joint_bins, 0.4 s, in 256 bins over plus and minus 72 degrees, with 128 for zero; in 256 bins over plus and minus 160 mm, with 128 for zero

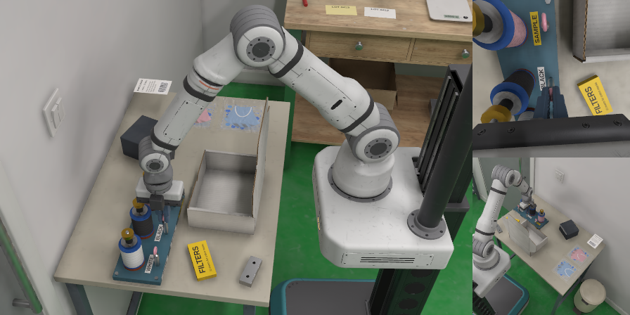R joints -9 39 108 0 33 105, 565 81 87, -1 0 -100, -99 11 1, 5. Torso joints 596. Base. Camera 361 985 1182, 1 -72 -70, -100 -2 0

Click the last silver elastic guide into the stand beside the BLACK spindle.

128 129 128 128 127 128 1 128 128 128 128
